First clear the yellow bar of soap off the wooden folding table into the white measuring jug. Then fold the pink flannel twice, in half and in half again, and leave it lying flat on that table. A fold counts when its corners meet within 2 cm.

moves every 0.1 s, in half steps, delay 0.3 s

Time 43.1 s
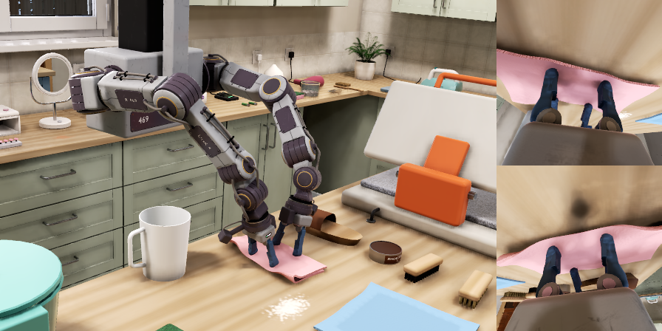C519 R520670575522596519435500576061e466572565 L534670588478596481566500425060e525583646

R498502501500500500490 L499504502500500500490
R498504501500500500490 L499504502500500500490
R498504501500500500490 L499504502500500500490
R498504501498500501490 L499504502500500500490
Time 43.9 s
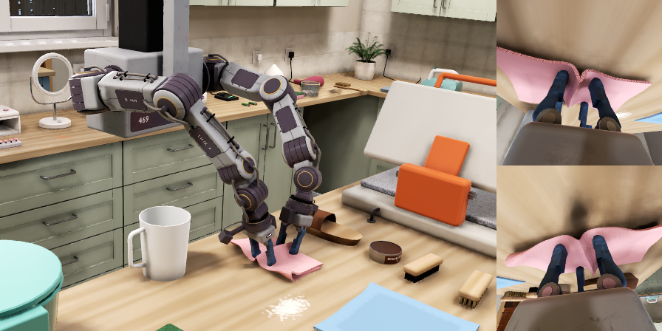C519 R520670574522596519434500575037e466572565 L534670588478596480566500424029e525583646

R498500501500500500490 L499500502500500500491
R498500501501500502490 L499500502500500500493
R498490499501500502492 L501490502500500500494
R498458499501500502493 L501458502500500500494
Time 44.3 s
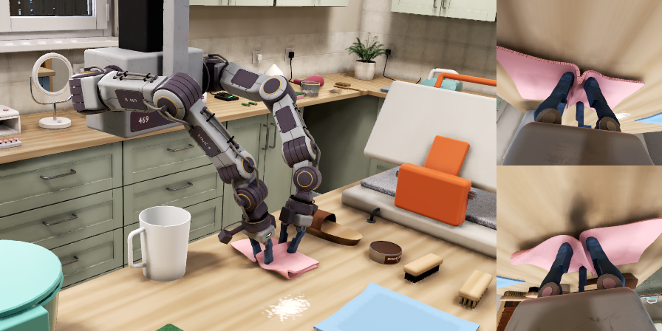C519 R520670574523596519434500575020e466571565 L534670588478596481566500425014e525583646

R501422498500500500494 L502422499500500500495
R506396492500500500495 L506394494500500500495
R512386486 L512384486
R522390475 L522390475
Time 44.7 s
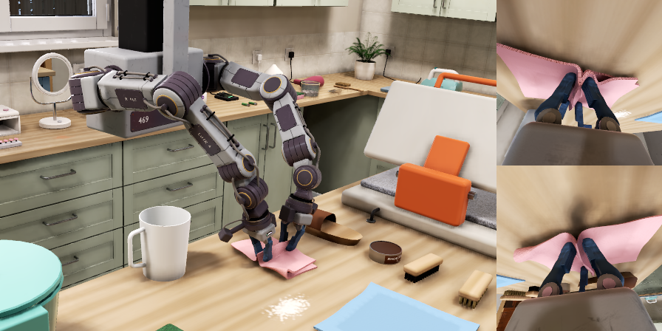C519 R520667575522596520434500575009e466567565 L534667588478596481566500425009e526578647

R531404463 L533404463
R545432449 L547436450
R554460437 L557464439501498502500
R546482446 L544482447500500500500
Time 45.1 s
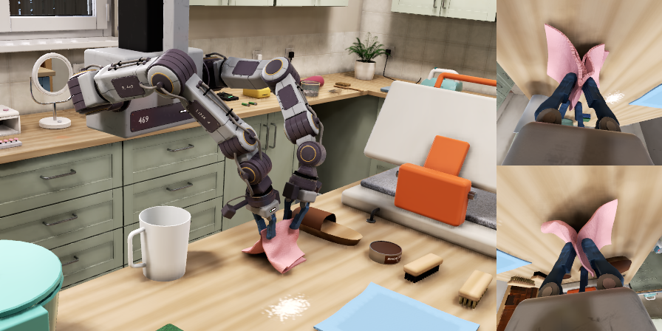C519 R522650572522596519434500575009e462556566 L536650586478596480566500425008e525568647

R527494465 L525490465
hold
hold
hold
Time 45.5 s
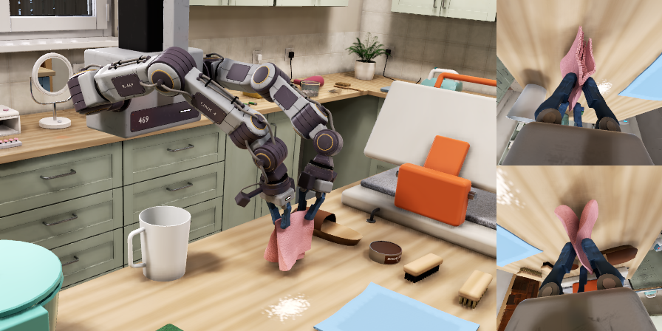C519 R530643564522596520434499575009e464560566 L544643577477595481566501425008e517578638

hold
hold
hold
hold
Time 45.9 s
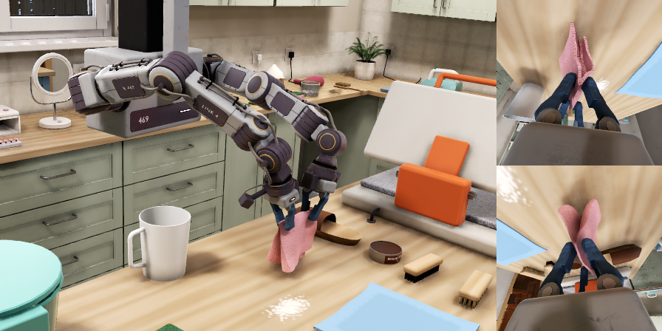C519 R531643562522596520434500575009e464560566 L545643576478596481566500425008e516579637

hold
hold
hold
hold
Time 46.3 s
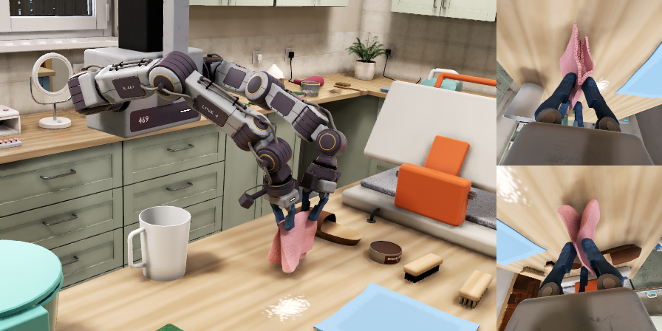C519 R531643562522596520434500575009e464560566 L545643576478596481566500425008e516579637

hold
hold
hold
hold
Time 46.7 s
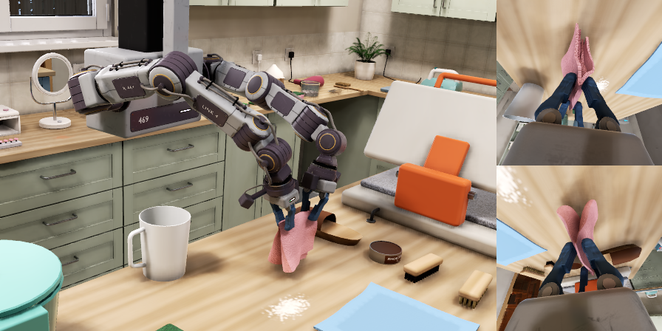C519 R531643563522596520434500575009e464560566 L545643576478596481566500425008e516579637

hold
hold
hold
hold
